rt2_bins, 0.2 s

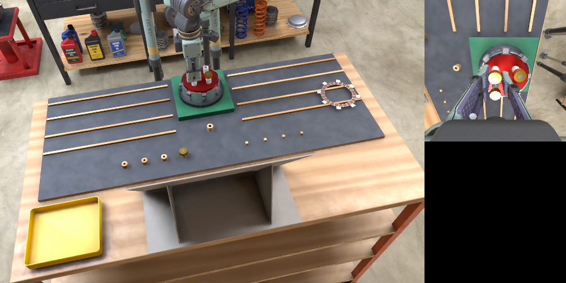R 559 -20 148, 0 0 -100, -100 -1 0, 23. Base. Camera 1438 -110 926, -60 10 -79, 20 98 -3

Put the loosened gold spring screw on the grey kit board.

0 129 128 142 128 128 125 230 128 128 128
